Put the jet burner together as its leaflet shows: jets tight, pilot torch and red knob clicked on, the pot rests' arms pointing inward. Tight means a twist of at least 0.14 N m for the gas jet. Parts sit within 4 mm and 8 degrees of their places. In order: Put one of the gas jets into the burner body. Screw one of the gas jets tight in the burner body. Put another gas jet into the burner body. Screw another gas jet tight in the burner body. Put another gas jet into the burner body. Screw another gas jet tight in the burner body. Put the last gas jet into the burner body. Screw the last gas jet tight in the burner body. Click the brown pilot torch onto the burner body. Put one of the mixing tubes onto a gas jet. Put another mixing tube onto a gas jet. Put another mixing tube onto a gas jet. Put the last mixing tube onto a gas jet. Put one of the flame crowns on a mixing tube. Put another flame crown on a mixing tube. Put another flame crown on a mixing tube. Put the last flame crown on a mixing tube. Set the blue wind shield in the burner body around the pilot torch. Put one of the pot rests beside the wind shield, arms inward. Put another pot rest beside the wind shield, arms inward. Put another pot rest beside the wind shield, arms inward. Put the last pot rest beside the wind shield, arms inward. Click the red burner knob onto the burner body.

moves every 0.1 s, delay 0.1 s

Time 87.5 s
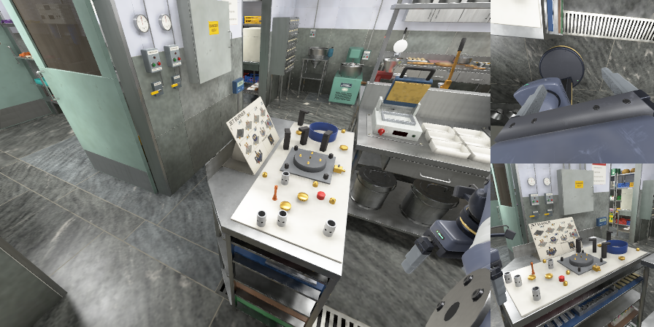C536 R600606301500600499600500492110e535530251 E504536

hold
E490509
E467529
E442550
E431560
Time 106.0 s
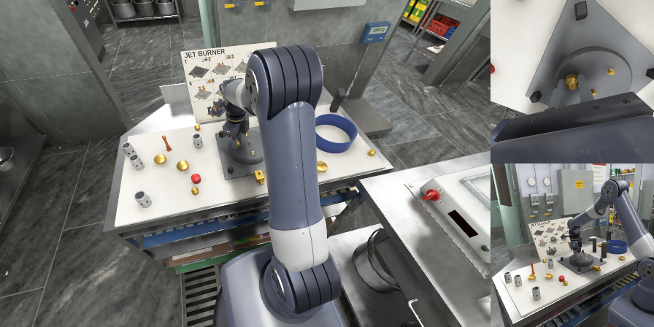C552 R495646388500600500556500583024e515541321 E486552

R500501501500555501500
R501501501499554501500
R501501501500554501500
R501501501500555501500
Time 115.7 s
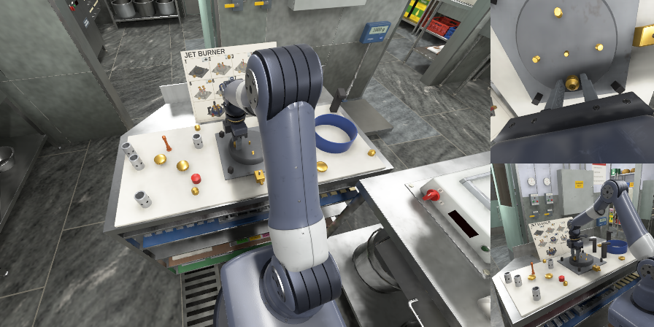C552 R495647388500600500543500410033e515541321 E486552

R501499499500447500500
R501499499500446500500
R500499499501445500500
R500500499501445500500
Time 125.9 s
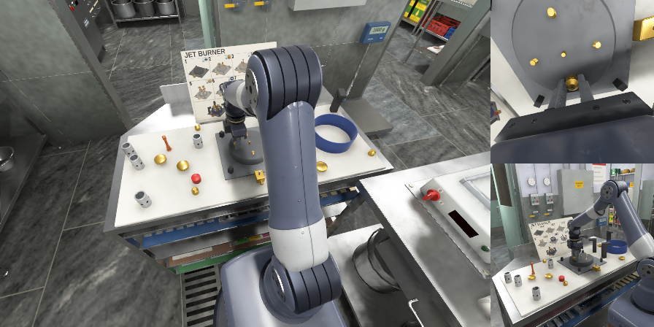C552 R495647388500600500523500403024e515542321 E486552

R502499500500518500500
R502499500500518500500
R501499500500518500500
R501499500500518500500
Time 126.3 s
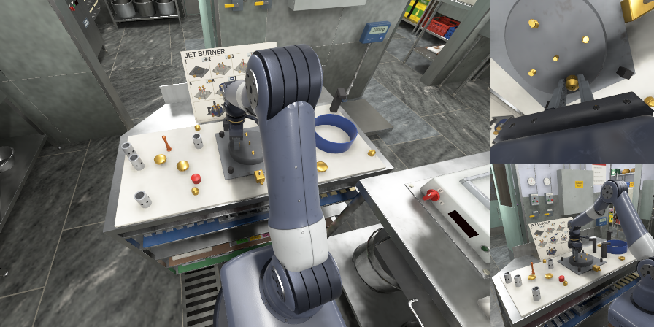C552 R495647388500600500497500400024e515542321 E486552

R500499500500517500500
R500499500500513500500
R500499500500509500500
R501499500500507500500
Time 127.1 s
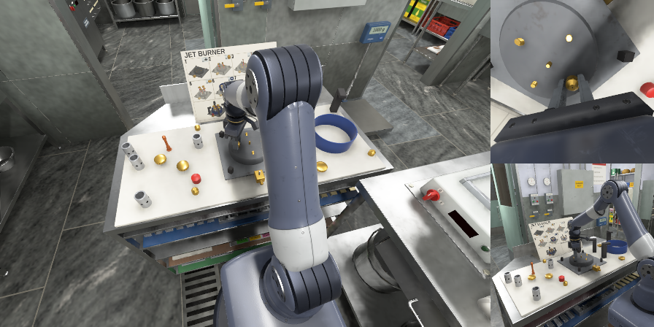C552 R495647388500600500468500405024e515541321 E486552

hold
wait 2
R501499500500499500510
R501499500500499500509
hold
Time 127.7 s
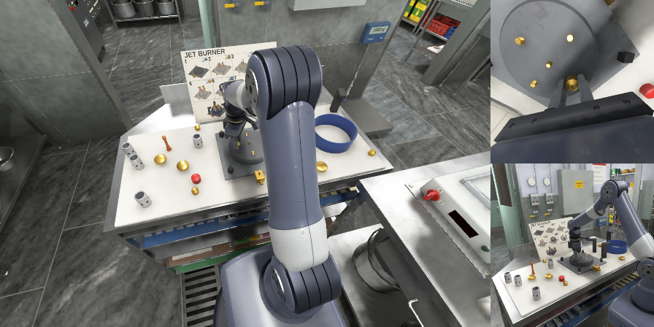C552 R495647388500600500470500405026e515541321 E486552

R500500499
hold
R500494499
R501487499
R499475496
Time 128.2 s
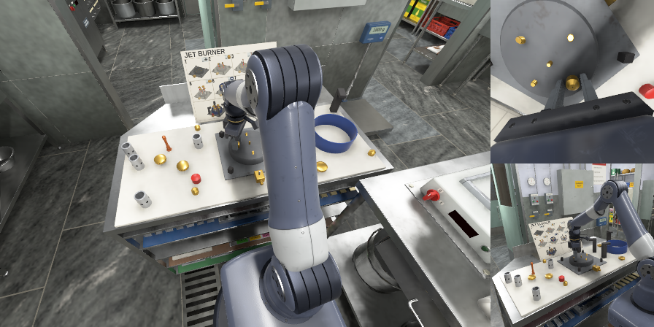C552 R495647388500600500470500405033e515541321 E486552

R495463492500499500509
R488460484500491500500
R482466475500481500500
R477477468500475500500
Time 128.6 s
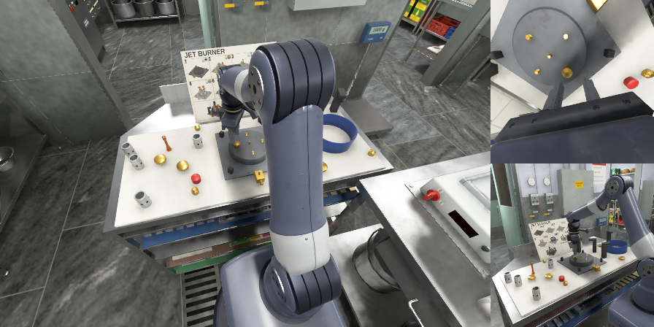C552 R492633385500600500476500403041e516536313 E486552

R474486465500473500500
R474494465500472500500
R474498466499472501500
R475501466499472501500
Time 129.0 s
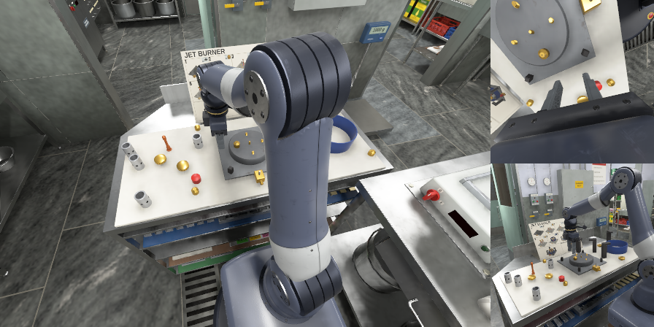C552 R481626371501600500515500401042e515531302 E486552

R476504467500473500500
R476508467500472500500
R475512467500472500500
R476519469500473501500
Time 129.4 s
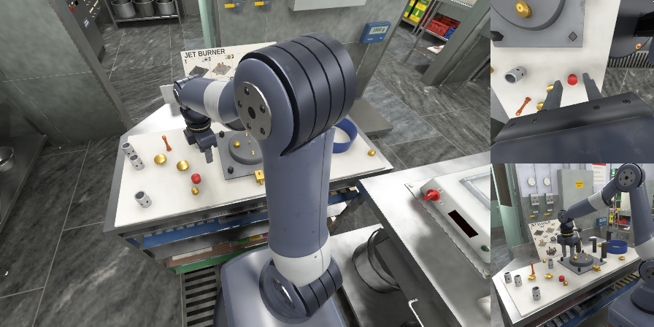C552 R470628357501600500555500416042e513530296 E486552

R478527470499474501500
R484533477499482500500
R490534485500491500500
R495528493
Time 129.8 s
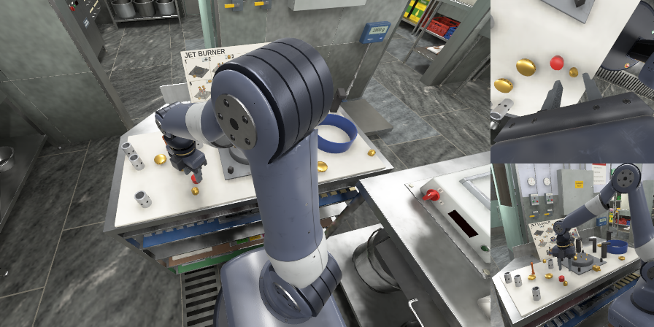C552 R460640344501600500581499442042e507531295 E486552

R499518497
R501508499
R501503499
R501500500
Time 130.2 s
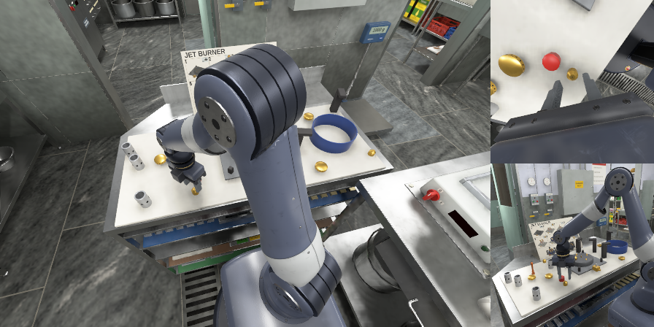C552 R458648342501600500583499444042e503533298 E486552

hold
R501499500
R501503500
R502509500
R502514500
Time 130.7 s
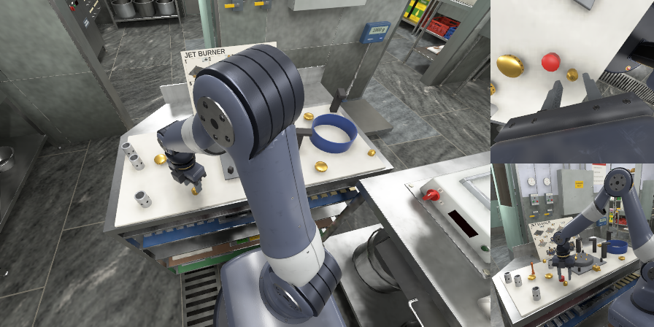C552 R458650343500600500583500444042e502533298 E486552

R501516500
R501514500
R501510500
R501505500
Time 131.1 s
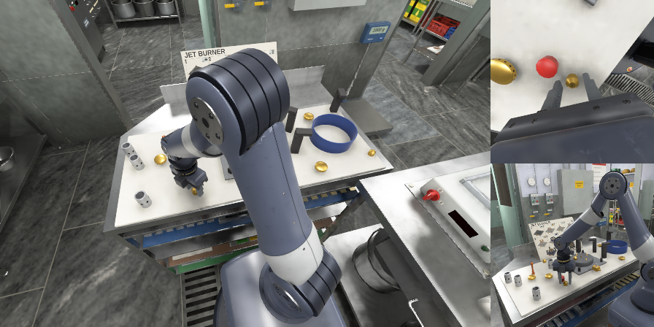C552 R459656343500600500583499444042e500536301 E486552

hold
hold
R501500500500500500460
R501500500500500500460
R501499500500500501460
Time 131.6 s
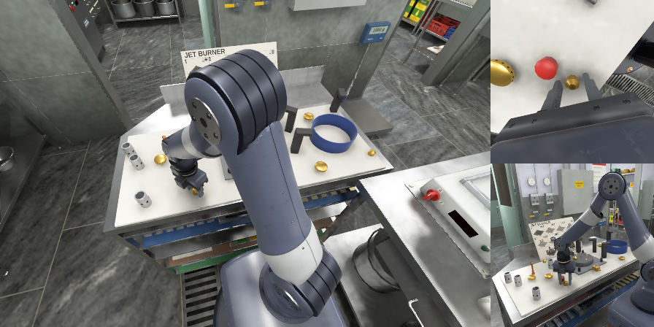C552 R459657343500600500583499444042e499536302 E486552

R501499499500500501467
hold
hold
hold
hold
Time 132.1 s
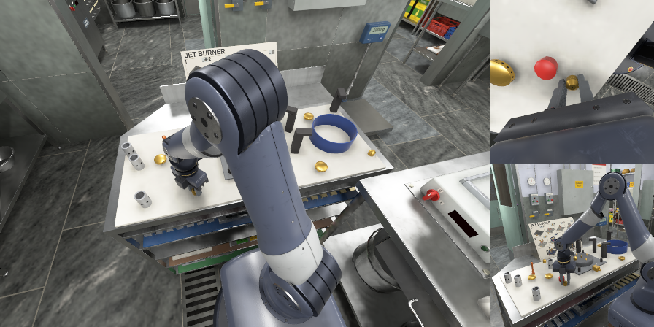C552 R459657343500600500583500444024e499536302 E486552

R501491500
R501482501
R505468503500499500500
R511459507500497500500
R519461512500491500500
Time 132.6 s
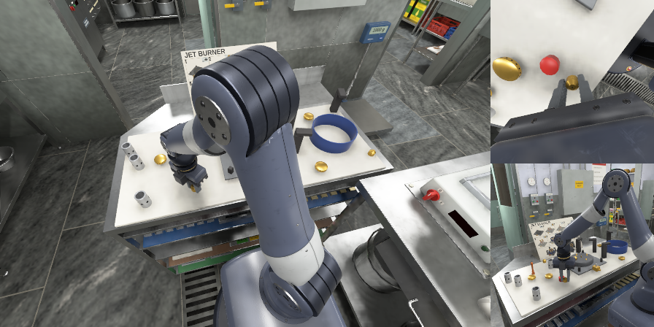C552 R459650343500600500583500444024e503533299 E486552

R525470516500485500500
R527481519500482499500
R528488520501481499500
R527493519501482500500
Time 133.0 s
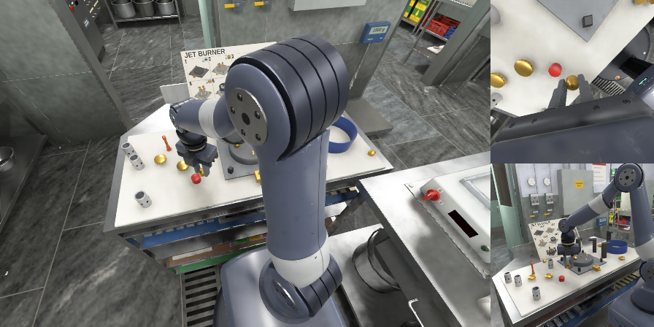C552 R469636350500600499592500462024e512530295 E486552

R527496518500482500500
R527498518500481500500
R526500518500481500500
R526501518501482499500
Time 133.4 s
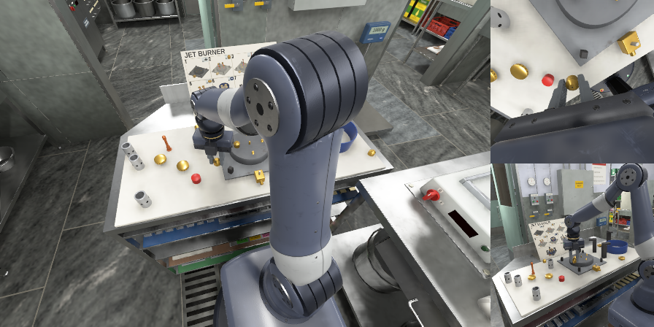C552 R481634358500600499599500489024e516529297 E486552

R527501519501482499500
R528501519501481500500
R528501519500481500500
R530503521500482500500
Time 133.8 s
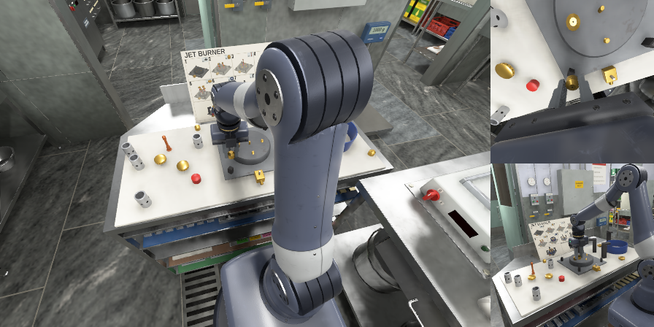C552 R492635366500600500599500517024e519530300 E486552

R531506522501483500500
R531510521501487500500
R528513519500492499500
R519513513500496499500
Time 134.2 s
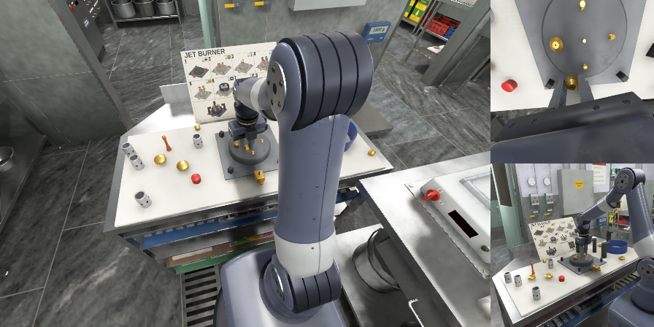C552 R505638375499600500591501541024e522532307 E486552

R510512506
R503506501
hold
hold
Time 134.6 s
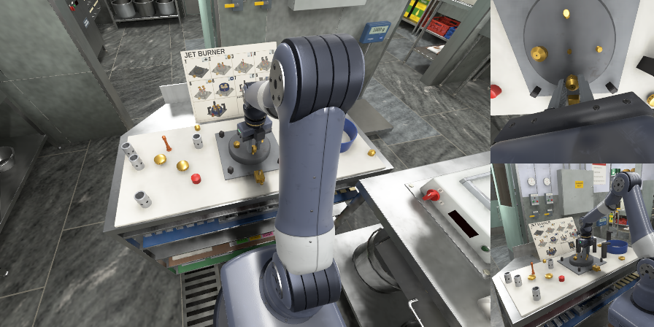C552 R511643379500600499590500544024e523535312 E486552

hold
hold
hold
R500500499
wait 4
R500501499
R500503499
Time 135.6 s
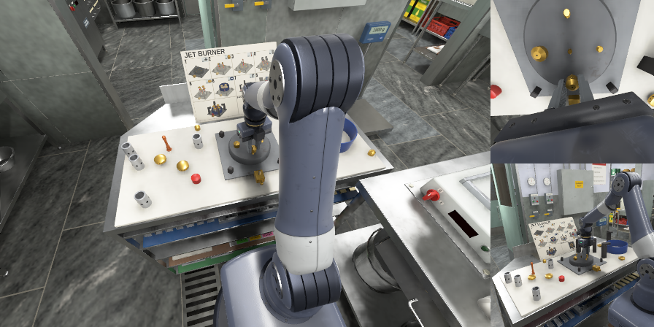C552 R511643378500600499590500544024e523535312 E486552

R500504500
R500504500
R500505499
R501505499
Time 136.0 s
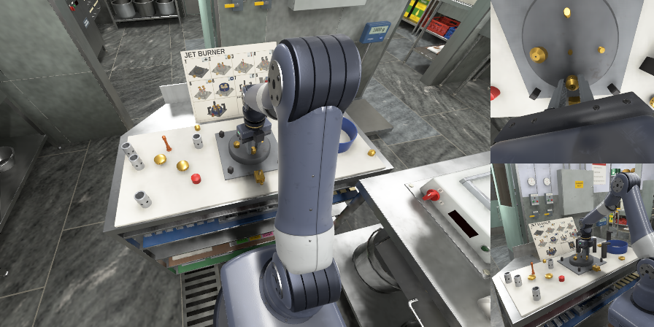C552 R510645379500600499590500544024e523535313 E486552

R501504499
hold
hold
R501502499500522500500
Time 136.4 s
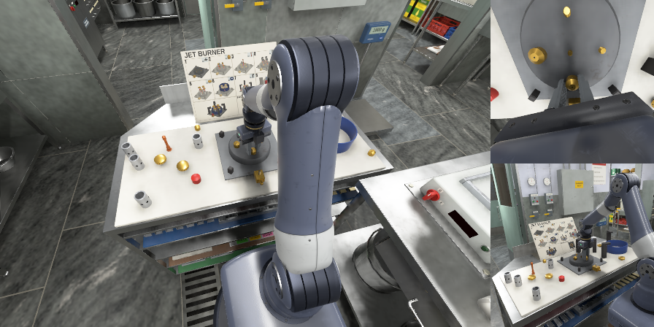C552 R510646379500600500590500544024e523535313 E486552

R500502499500544500500
R500502499500552500500
R500501499500552501500
R500501499500553501500
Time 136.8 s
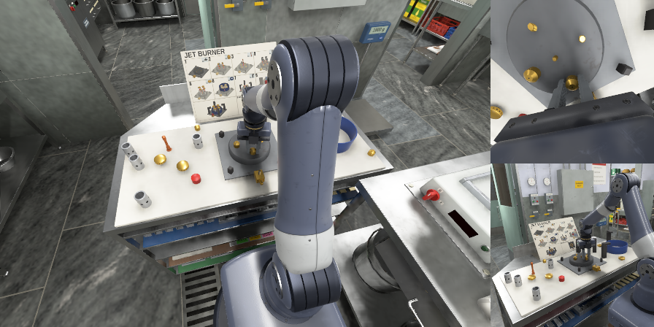C552 R510646379500600500599500484024e522535313 E486552

R500501499499553500500
R500501499499553501500
R500501499500553501500
R500501499500553500500
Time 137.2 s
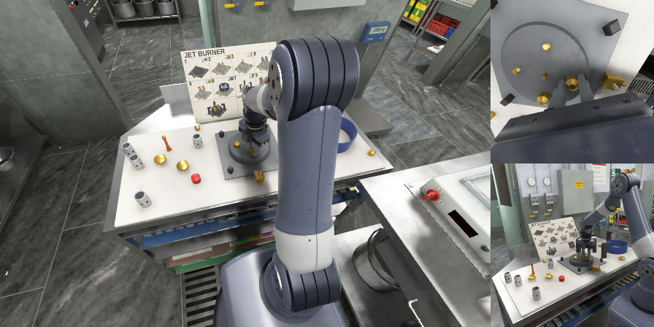C552 R510646379500600500558500418024e523536313 E486552

R499501500500553500500
R499500500500552501500
R499500500500552501500
R499500500500552501500
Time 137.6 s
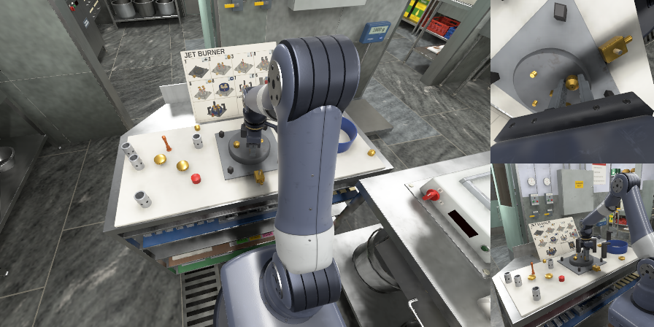C552 R510646379500600500482500402024e522535313 E486552

R499500500500552500500
R499500500500552501500
R499500500500550501510
R499500501500531501509
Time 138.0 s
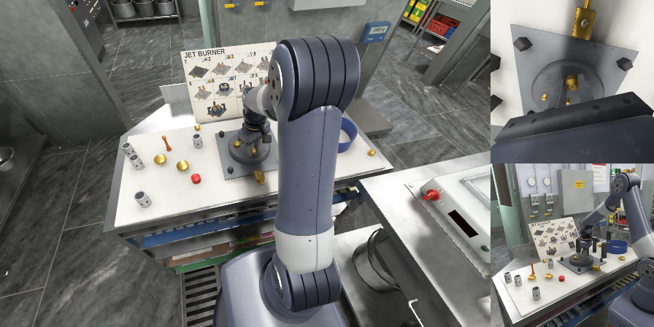C552 R510646378500600500418500442024e523535313 E486552

R500500500500510500500
R501499500500502500500
R500499500500497500500
R500499500500477500500
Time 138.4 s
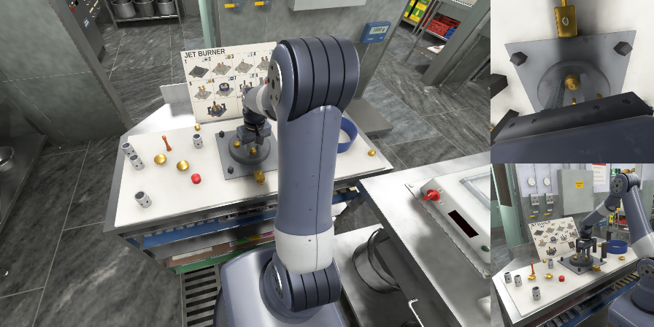C552 R510646379500600500409500458033e523535313 E486552

R501499499500456500500
R501499499500447500500
R501500499500446500500
R500500499500445500500
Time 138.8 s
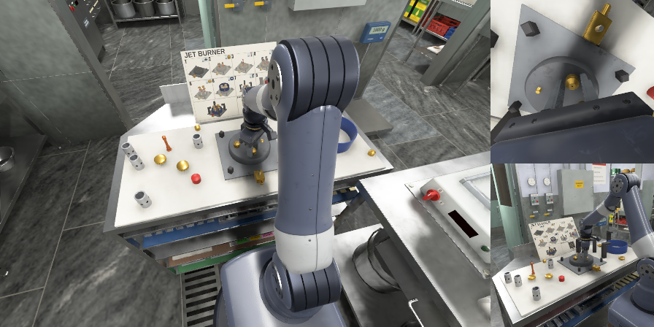C552 R510646379500600500452500412033e523535313 E486552

R500500499500445500500
R501499500501446500500
R501499500501445500500
R501499499500445500500
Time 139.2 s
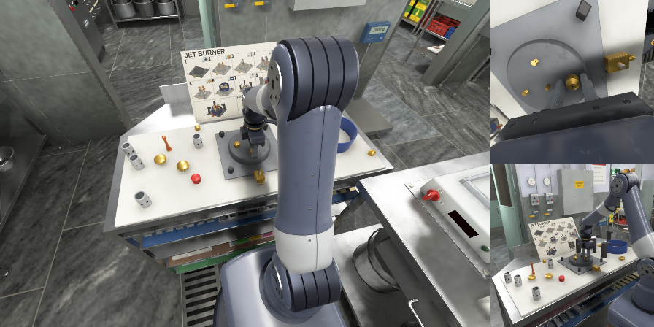C552 R510646379500600500532500405033e523536313 E486552

R500500499500445500500
R500500500500446500500
R501500499500445500500
R501499499500445500500
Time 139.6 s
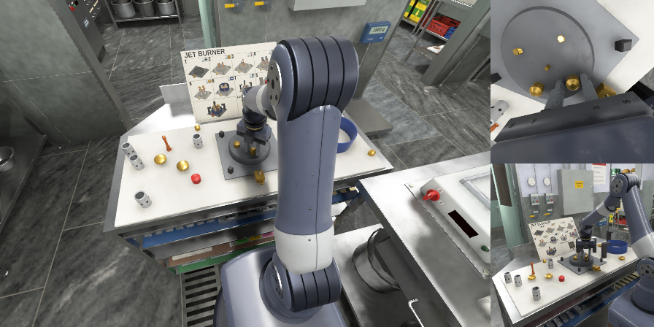C552 R510646379500600500592500460033e522536313 E486552

R501499499501446500500
R500499500501446500500
R500500500500445500500
R500500500500446500500
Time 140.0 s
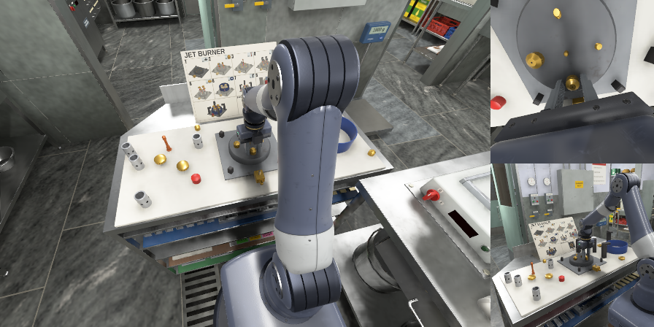C552 R510646379500600500591500541033e523535313 E486552

R501500499501446500500
R501499499501445500500
R501499499500446499500
R500499500500446499500
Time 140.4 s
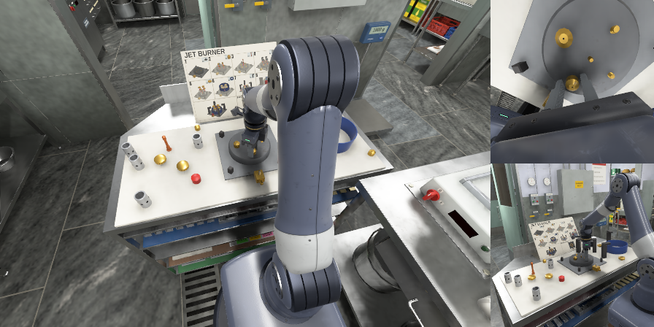C552 R510646379500600500532500595033e523535313 E486552

R500500500501445500500
R501500499501446500500
R501499499500445500500
R500499500500446500500
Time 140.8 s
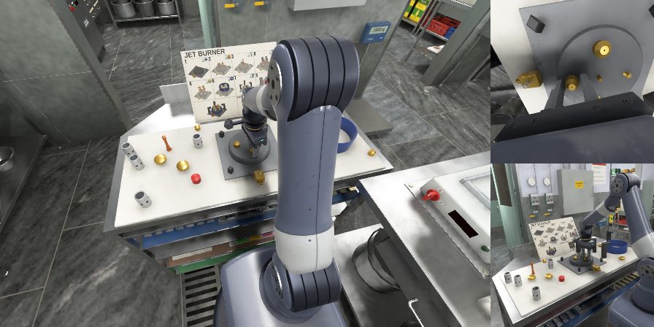C552 R510646379500600500451500587033e522535313 E486552

R500500500501446500500
R501500499501446500500
R501499499500450500500
R500499500500469500500
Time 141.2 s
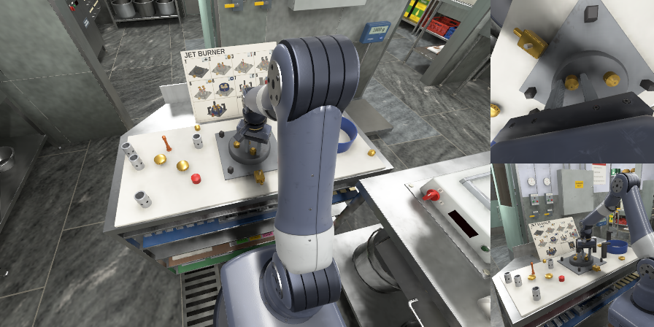C552 R510646379500600500403500524033e523535313 E486552

hold
hold
R501500499500500500467
hold
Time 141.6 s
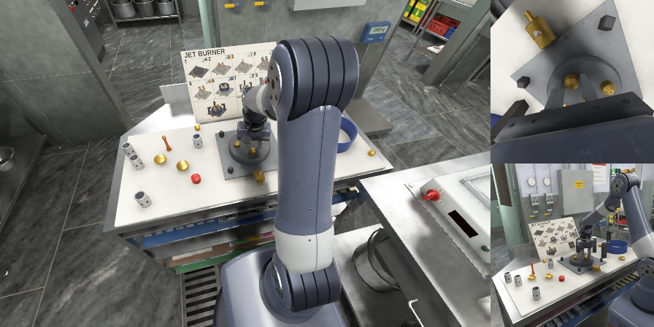C552 R510646379500600500400500506033e522536313 E486552

hold
hold
hold
hold
R500499500500523500500
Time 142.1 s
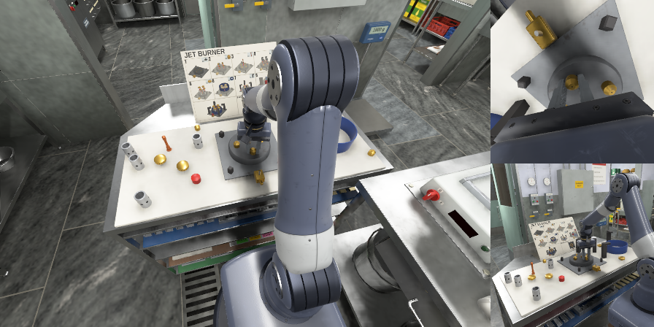C552 R510647379500600500400500506024e522536313 E486552

R500499500500546500500
R500499500500554501500
R500499500500554501500
R499499500500554500500
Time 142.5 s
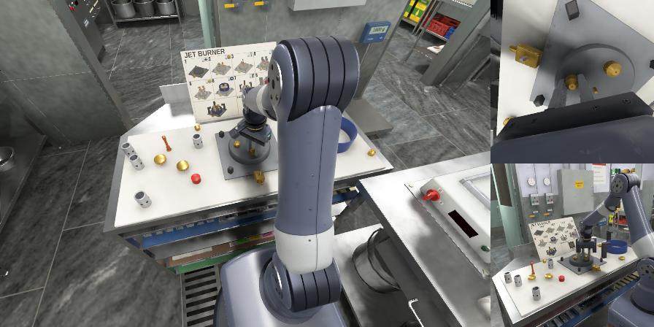C552 R510647379500600500424500565024e523535313 E486552

R499499500500555500500
R499499500500556501500
R499499500500555501500
R499499500500554501500
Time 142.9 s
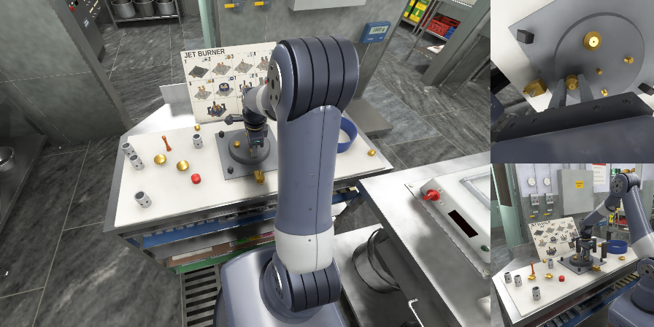C552 R510647379501600500496500600024e522536313 E486552

R499499500500555501500
R499499500500555501500
R499499500500555501500
R499499500500555501500
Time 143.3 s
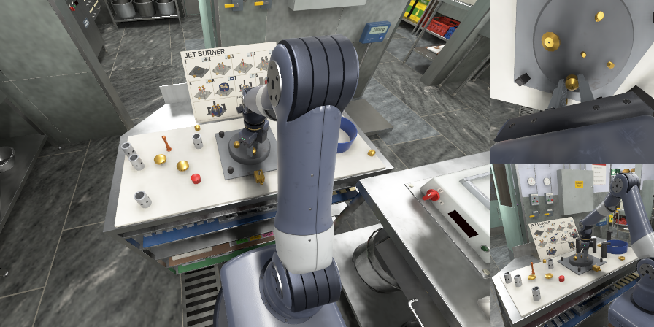C552 R510647378501600500571499570024e522536313 E486552

R499499501500554501500
R499499501500554501500
R500499501500555501500
R500499501500555501500
